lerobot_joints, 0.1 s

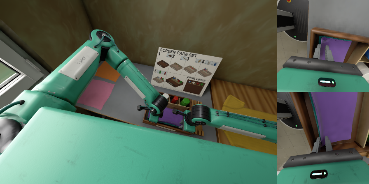R joints 56 61 -94 140 53 -81 -4, 312 -229 43, 0 1 -100, 100 -6 0, 16. L joints 89 3 -121 119 -106 64 26, 323 -43 43, -1 0 -100, 100 -7 -1, 16. Torso joints 657. Base. Head 12 57. Camera 123 12 654, 53 11 -84, 20 -98 0
{"right_j1.pos": 55.7, "right_j2.pos": 60.8, "right_j3.pos": -93.8, "right_j4.pos": 140.0, "right_j5.pos": 52.8, "right_j6.pos": -81.5, "right_j7.pos": -3.9, "right_grip.pos": 15, "left_j1.pos": 89.0, "left_j2.pos": 2.9, "left_j3.pos": -120.6, "left_j4.pos": 118.7, "left_j5.pos": -106.4, "left_j6.pos": 63.9, "left_j7.pos": 25.7, "left_grip.pos": 15, "t1.pos": 657.2, "forward.pos": 0.0, "left.pos": 0.0, "turn_left.pos": 0.0, "pan.pos": 11.6, "tilt.pos": 57.4}

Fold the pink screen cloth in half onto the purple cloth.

{"right_j1.pos": 57.2, "right_j2.pos": 61.2, "right_j3.pos": -92.6, "right_j4.pos": 141.5, "right_j5.pos": 55.4, "right_j6.pos": -82.9, "right_j7.pos": -3.7, "right_grip.pos": 18, "left_j1.pos": 90.8, "left_j2.pos": 3.3, "left_j3.pos": -119.2, "left_j4.pos": 119.9, "left_j5.pos": -104.3, "left_j6.pos": 64.5, "left_j7.pos": 25.3, "left_grip.pos": 18, "t1.pos": 656.6, "forward.pos": 0.0, "left.pos": 0.0, "turn_left.pos": 0.0, "pan.pos": 11.5, "tilt.pos": 57.3}
